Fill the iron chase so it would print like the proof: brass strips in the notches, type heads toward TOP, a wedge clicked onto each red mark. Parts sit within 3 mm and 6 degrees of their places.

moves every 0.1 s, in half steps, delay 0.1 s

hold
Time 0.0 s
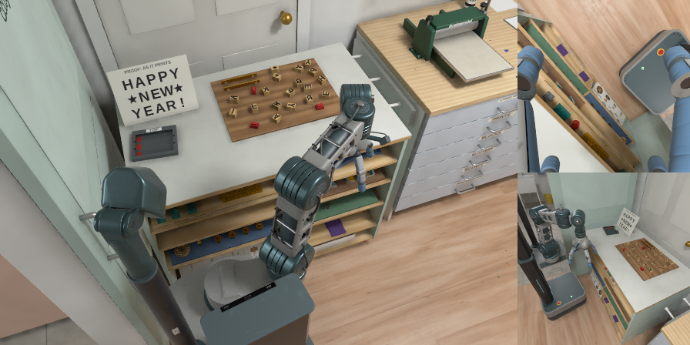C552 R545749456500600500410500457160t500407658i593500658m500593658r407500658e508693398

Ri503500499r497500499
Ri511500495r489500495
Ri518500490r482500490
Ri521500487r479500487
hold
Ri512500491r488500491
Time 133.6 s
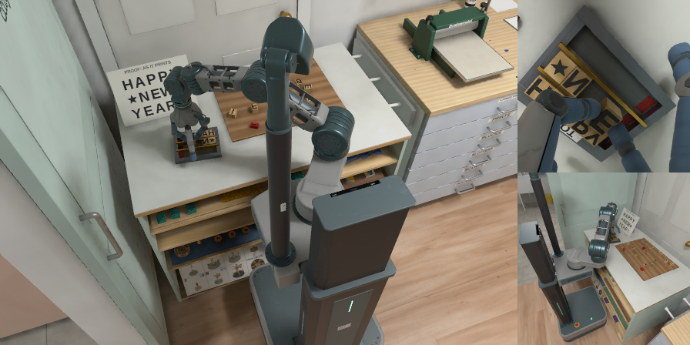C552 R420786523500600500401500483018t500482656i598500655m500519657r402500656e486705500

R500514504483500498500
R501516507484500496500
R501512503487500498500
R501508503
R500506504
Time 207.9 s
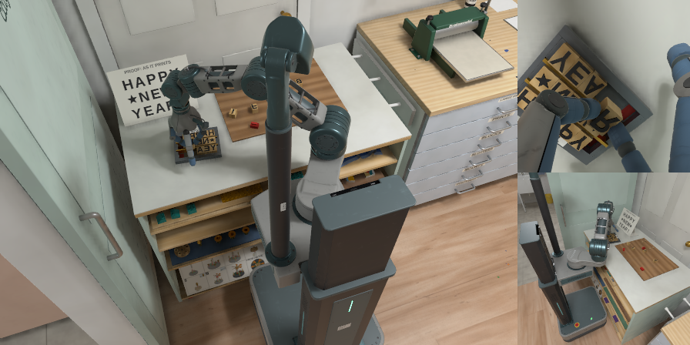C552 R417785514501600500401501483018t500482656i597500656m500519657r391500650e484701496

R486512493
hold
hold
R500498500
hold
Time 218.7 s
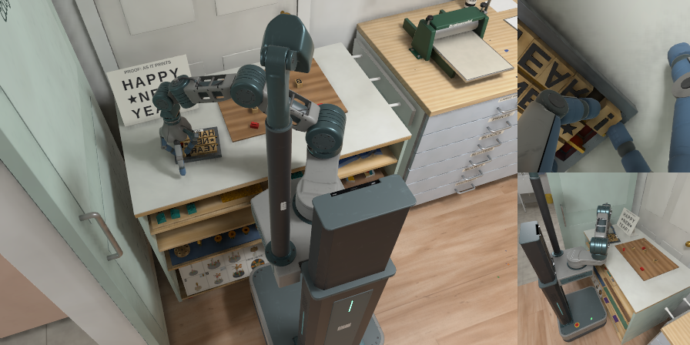C552 R410792512500600500401500484018t500482657i597500656m500519657r403500656e476706496

R491494500505498476500t500498500m500502500
R496494500505500473500t500496500m500504500
R505496498504500475500t500497499
R518496500504500479500
R526496502505500487500t500498500i513500493r487500493
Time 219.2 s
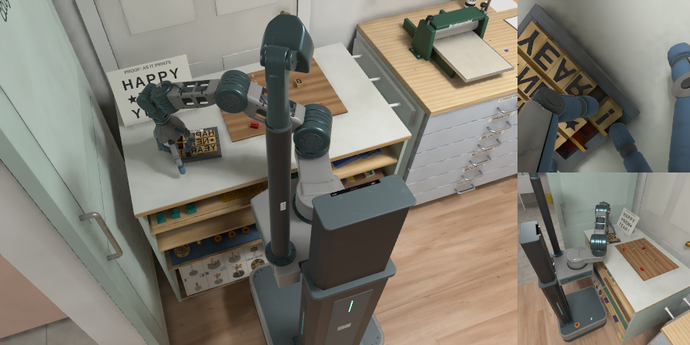C552 R411791512521598503404521483026t500478657i597500656m500523657r403500656e463708493

R528498503i518500489r485500491e508494493
R521500504501500498500i518500488m500501500r482500488
R513500502i512500491r486500490
R504500500i508500494
R500498500i505500496
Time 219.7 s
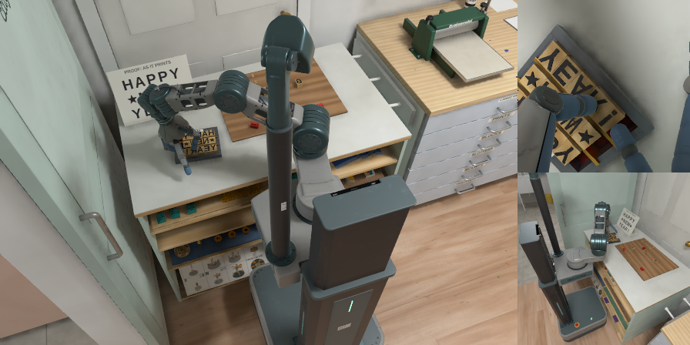C552 R416790513525597504405525484029t500476657i617500644m500525657r383500644e465707492

R494490499r497500498
R491482500
R506478505500502504500i502500499r498500498
R531476518500506509500i502500498r498500498
R569468537500512518500i502500498r498500498
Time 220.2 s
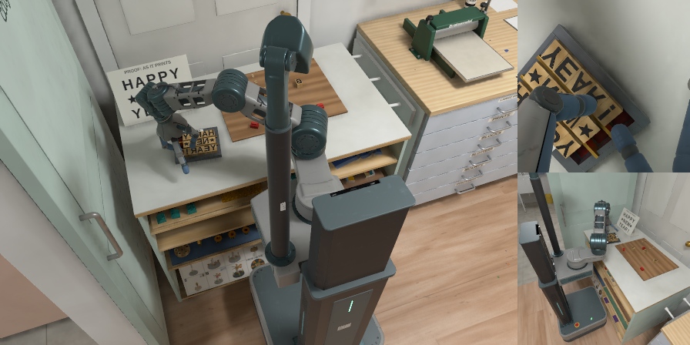C552 R416787514523597504404523485030t500476657i622500640m500525657r379500640e469704493

R595466551498518521500r498500498
R613472560497522523500i501500499e649466524
R619484562497524523500e644466517
R620494563497524519500e626470512
R620498565497522514500e610472509
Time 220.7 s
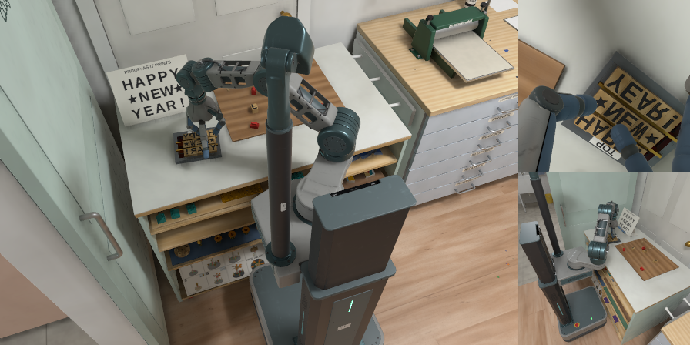C552 R442780528504600502400504502030t500476657i624500639m500525657r376500638e505695498

R618502564496522507500e589482509
R614502562499522502500e573488506
R598508554500520500500
R579514542500516500500
R554516530499510497500
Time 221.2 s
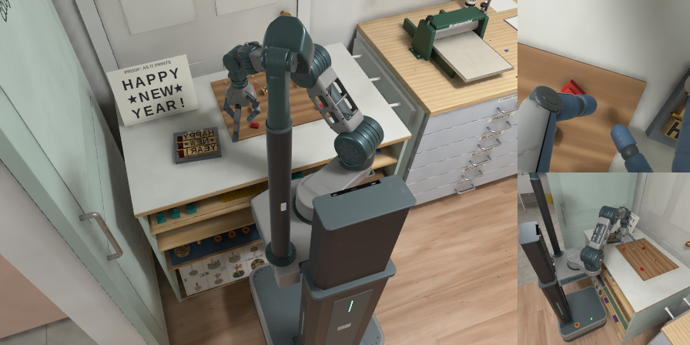C552 R470782544499600500402499521030t500476657i624500638m500525657r376500638e523692499

R533512519501506498500
R513506509
R505502503
hold
hold
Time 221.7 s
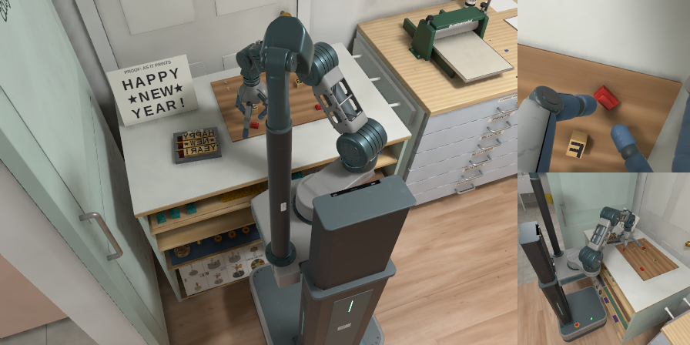C552 R477784547500600500403500525030t500476657i624500638m500525657r376500638e525692500

hold
Rt500509500m500490500
Rt500503499m500494498r501500501
Rt500502500m500497500r499500500
Rt500504501m500496501
Rt500503501m500498501
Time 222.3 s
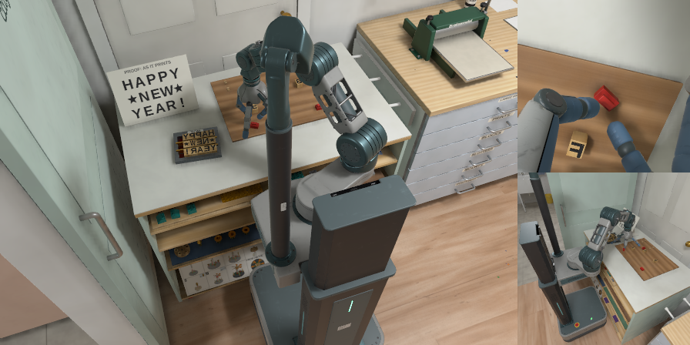C552 R477784547500600501403500525019t500481657i624500638m500519657r376500638e525692500

Rt500504500m500496500
Rt500506497i499500500m500491496r501500501
Rt500513493i496500503m500480489r504500504
Rt500503499i499500500m500495498r501500501
Rt500505497i497500503m500491495r503500502
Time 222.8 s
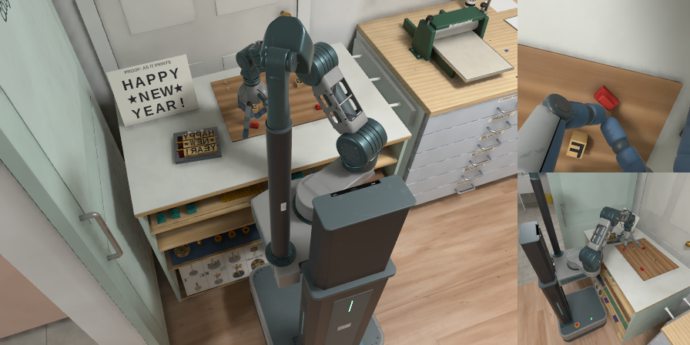C552 R477784547500600501403500525000t500491654i621500640m500507653r378500640e525692500

Rt500495503i502500498m500506504r498500498
Rt500495503i502500498m500508504
Ri503500497
R500502500t500496501m500506502
R500510496i501500500
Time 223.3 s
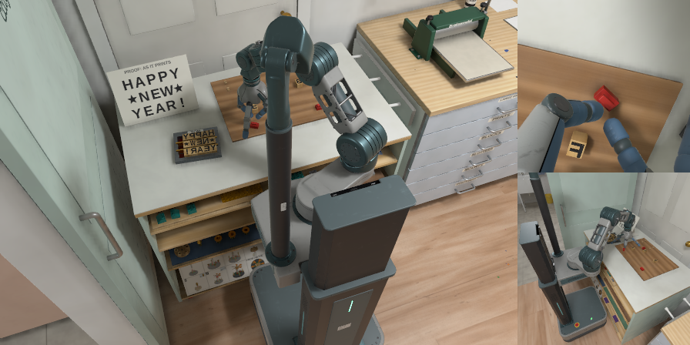C552 R477784547500600501403500525010t500485657i623500638m500514657r376500638e525692500

R500518491498502499500
R499522493
R499524497
R498520499
R500514500
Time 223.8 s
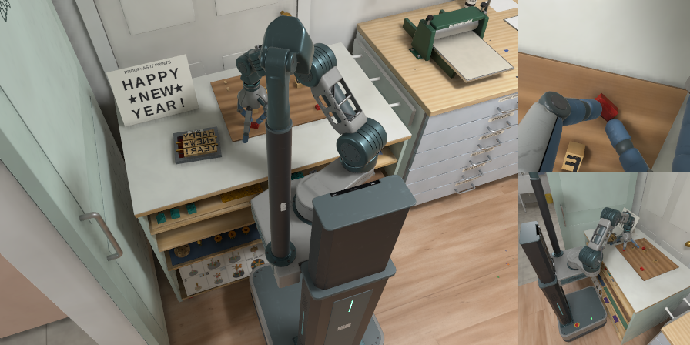C552 R477789546500600500403500526014t500484657i624500638m500516657r376500638e524694501

R500508500
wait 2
Rt500502499m500497499r501500501
R500500500t500505498i497500502m500493497r505500504
Ri495500504r507500506
Ri494500505r507500506
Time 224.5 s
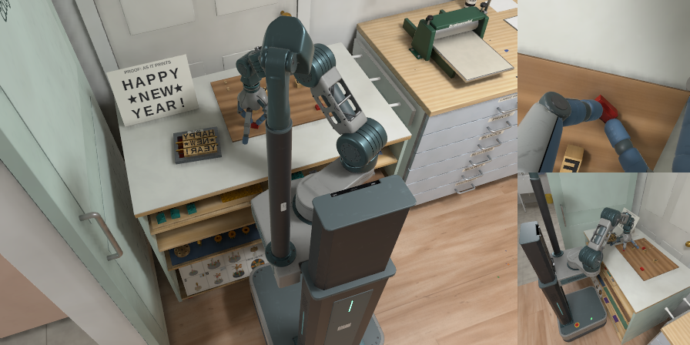C552 R477790546500600500403500526005t500487656i621500640m500511655r380500641e524694501

Rt500502499i493500505m500495498r507500505
Rt500502499i493500505m500495498r507500505
R500498500t500503499i493500505m500494497r507500505
R500496500t500504498i493500505m500493496r507500505
R500492500i493500505r507500505
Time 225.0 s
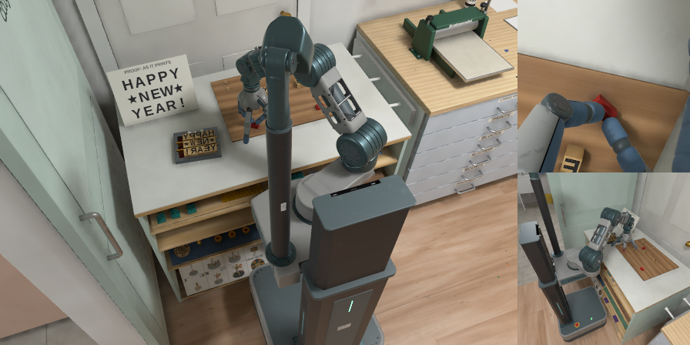C552 R477790546500600500403500526004t500488656i611500648m500510655r390500649e524694501

R500484500i493500504r507500504
R500474500i493500504r506500503
R500460500i492500504
R492460498500504500500r505500502
R476472495500512500500i494500503r505500502
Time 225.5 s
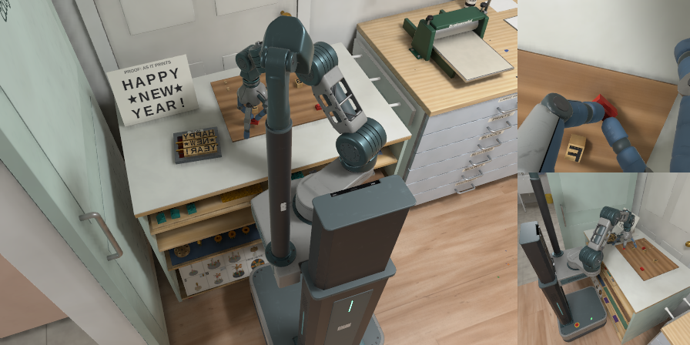C552 R476782546500600500404500527004t500488656i601500654m500510655r399500654e525691500

R445480490500526500500
R411480482500542500500e449516508
R385482475500552500500e428522513
R370488473500558500500e417526514
R368496473500562500500e407534516
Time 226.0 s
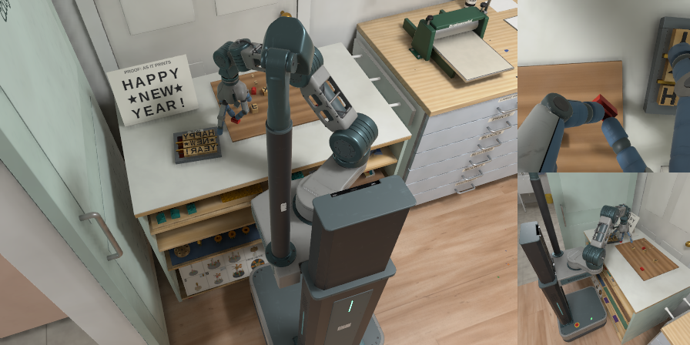C552 R452777541500600500421500561004t500488656i597500656m500510655r402500655e510695502

R369500472500562500500
R369502472502560501500
R368504473501560503500
R380510475501556503500
R401520479502548501500
